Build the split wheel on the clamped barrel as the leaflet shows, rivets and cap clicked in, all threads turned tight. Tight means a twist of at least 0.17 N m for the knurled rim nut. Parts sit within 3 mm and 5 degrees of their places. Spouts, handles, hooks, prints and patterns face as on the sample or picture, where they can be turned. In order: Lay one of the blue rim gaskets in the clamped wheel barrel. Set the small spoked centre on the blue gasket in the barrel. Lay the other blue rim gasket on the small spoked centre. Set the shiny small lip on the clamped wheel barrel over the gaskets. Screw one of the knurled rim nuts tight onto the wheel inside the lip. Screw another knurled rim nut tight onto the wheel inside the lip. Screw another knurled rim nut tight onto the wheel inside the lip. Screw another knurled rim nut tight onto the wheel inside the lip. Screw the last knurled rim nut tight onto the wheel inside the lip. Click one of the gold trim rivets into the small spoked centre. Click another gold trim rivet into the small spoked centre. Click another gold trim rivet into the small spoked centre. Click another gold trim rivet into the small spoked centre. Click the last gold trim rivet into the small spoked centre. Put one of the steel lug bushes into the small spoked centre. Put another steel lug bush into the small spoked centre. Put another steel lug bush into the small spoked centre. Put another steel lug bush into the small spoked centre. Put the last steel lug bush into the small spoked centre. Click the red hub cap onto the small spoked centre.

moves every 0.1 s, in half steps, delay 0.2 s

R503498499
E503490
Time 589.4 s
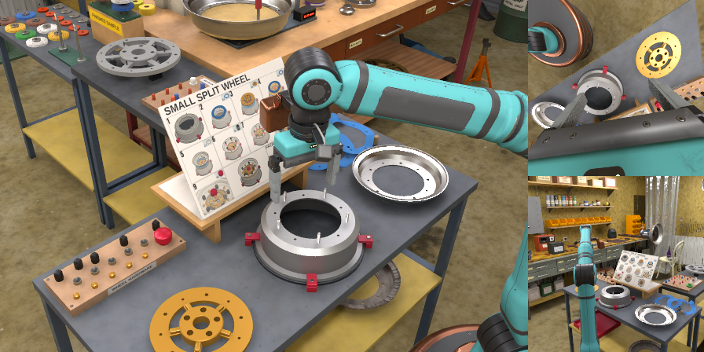C537 R522669463500600500411500454110

E510467
E518440
E522425
E520433
hold
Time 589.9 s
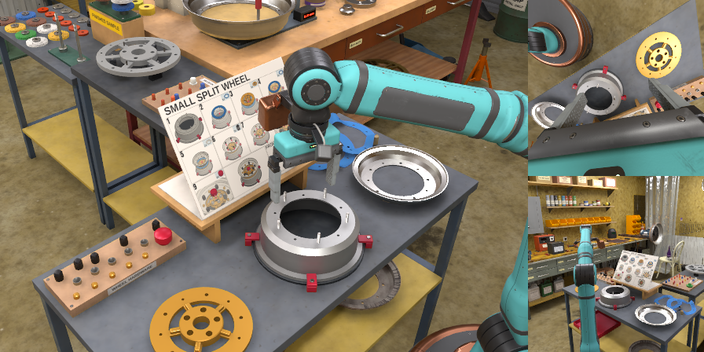C537 R522669463500600500411500454110

hold
hold
hold
hold
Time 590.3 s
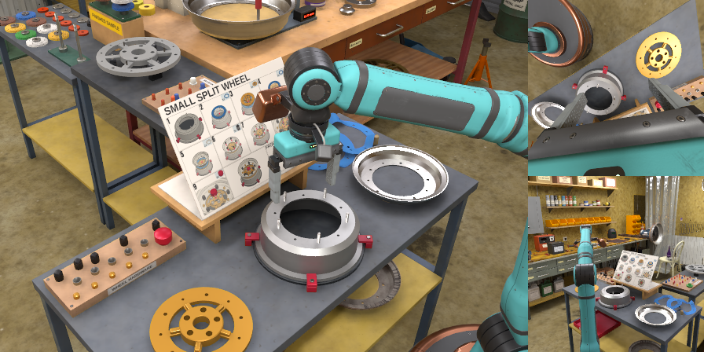C537 R522669463500600500411500454110

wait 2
E500506
E500526
E500558
E500594
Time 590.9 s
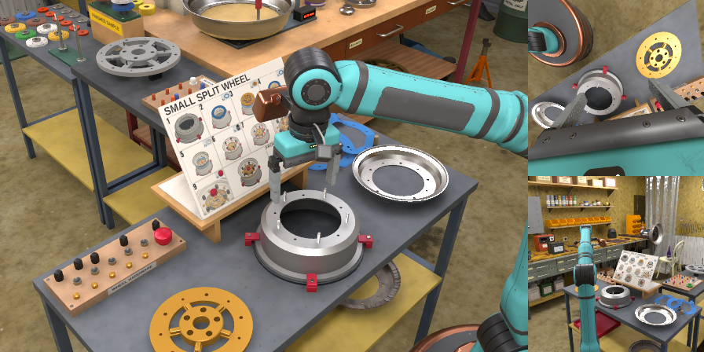C537 R522669463500600500411500454110

E500624
E500643
E500648
E500638
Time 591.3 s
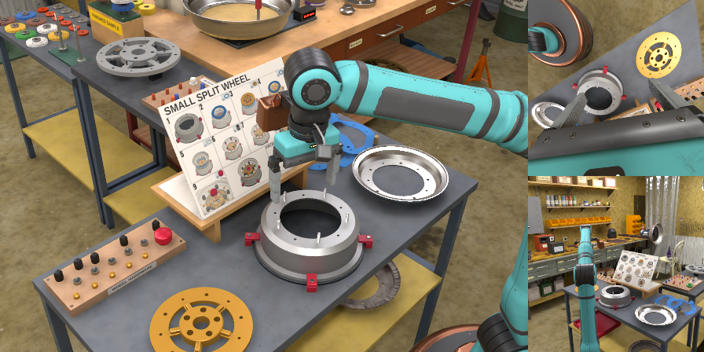C537 R522669463500600500411500454110

E500613
E500577
hold
hold
